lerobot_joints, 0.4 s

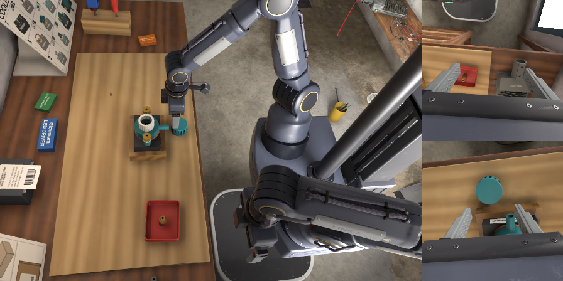R joints -23 28 -29 111 -11 43 5, 422 -236 116, 1 -1 -100, 2 100 -1, 73. L joints -27 -9 -8 115 -20 81 23, 296 217 299, 0 0 -100, 0 100 0, 110. Torso joints 513. Base. Camera 491 411 1013, -17 -51 -84, -99 12 12
{"right_j1.pos": -22.6, "right_j2.pos": 27.7, "right_j3.pos": -29.3, "right_j4.pos": 110.9, "right_j5.pos": -10.8, "right_j6.pos": 43.2, "right_j7.pos": 5.1, "right_grip.pos": 67, "left_j1.pos": -26.9, "left_j2.pos": -9.1, "left_j3.pos": -8.2, "left_j4.pos": 115.0, "left_j5.pos": -20.5, "left_j6.pos": 81.4, "left_j7.pos": 23.3, "left_grip.pos": 100, "t1.pos": 513.2, "forward.pos": 0.0, "left.pos": 0.0, "turn_left.pos": 0.0}

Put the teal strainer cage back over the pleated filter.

{"right_j1.pos": -19.7, "right_j2.pos": 30.4, "right_j3.pos": -29.1, "right_j4.pos": 115.8, "right_j5.pos": -10.8, "right_j6.pos": 35.2, "right_j7.pos": 4.1, "right_grip.pos": 67, "left_j1.pos": -26.9, "left_j2.pos": -9.2, "left_j3.pos": -8.2, "left_j4.pos": 115.1, "left_j5.pos": -20.5, "left_j6.pos": 81.4, "left_j7.pos": 23.3, "left_grip.pos": 100, "t1.pos": 513.3, "forward.pos": 0.1, "left.pos": 0.0, "turn_left.pos": 0.0}
